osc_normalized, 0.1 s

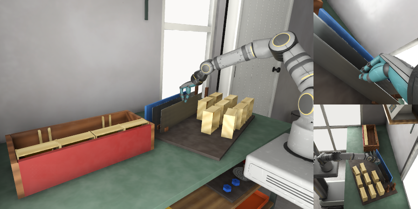R 638 -14 127, 3 1 -100, 99 17 3, 0, tips 13 33 105, 20 41 105, 6 43 105. Base. Camera -93 755 428, 75 -60 -30, -62 -79 2

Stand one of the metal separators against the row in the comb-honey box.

[0.001, 0.001, 0.031, 0.000, 0.000, 0.000, 1.00, 0.000, 0.000, 0.000, 0.000, 0.000, 0.000, 0.000, 0.000, 0.000, 0.000, 0.000, 0.000]
